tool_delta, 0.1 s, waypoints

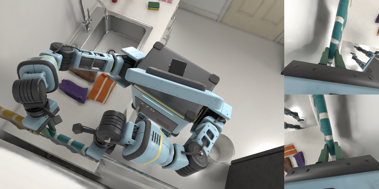R -277 749 194, 2 94 -33, -37 -30 -88, 19. L -113 750 126, -34 92 -18, 37 31 88, 19. Base. Camera 2173, 7 90 43, 100 -7 0

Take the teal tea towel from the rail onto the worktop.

R501504496499499500496 L501501496499500500497 B500501500
